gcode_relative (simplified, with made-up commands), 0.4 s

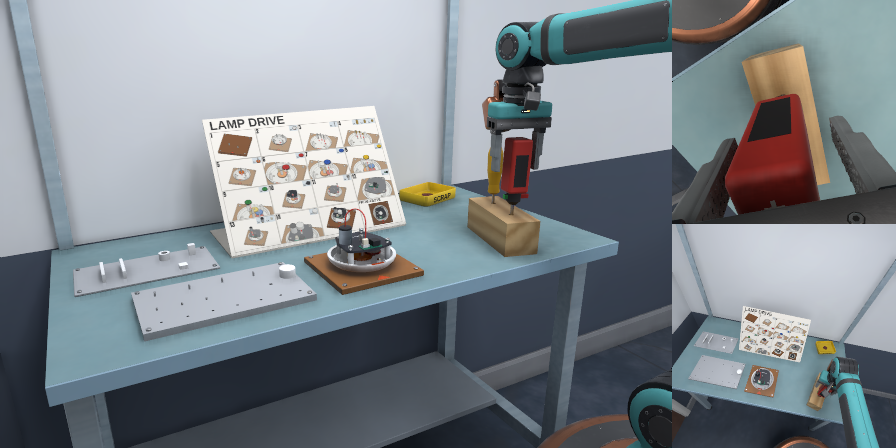R 350 -269 175, 0 0 -100, 90 44 0, 70. Base. Camera 369 840 410, 29 -90 -32, -95 -30 -3

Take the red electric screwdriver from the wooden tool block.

G91 G1 X-0.3 Y0.2 Z-0.2 A0.0 B0.0 C0.0 S19.9
